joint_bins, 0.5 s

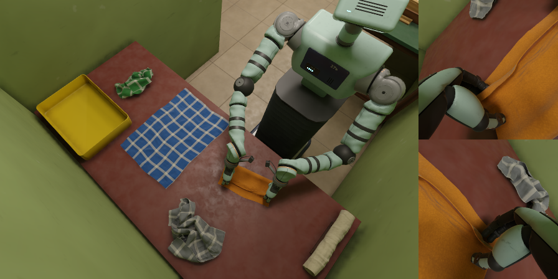R joints 68 12 -55 43 62 -63 44, 627 -23 23, -13 -5 -99, 94 30 -14, 29, tips 13 19 104, 18 60 106, 3 60 106. L joints 38 18 -25 84 40 -103 82, 553 161 22, -14 -4 -99, -94 -30 14, 29, tips 13 -18 104, 18 -60 105, 3 -60 105. Torso joints 266. Base. Camera 927 111 1178, -30 -27 -91, -68 73 1

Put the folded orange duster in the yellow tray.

127 128 127 127 121 138 129 87 128 128 128 128 128 128 128 127 129 129 130 124 127 119 138 128 89 128 128 128 128 128 128 128 128 128 128 128 128 128
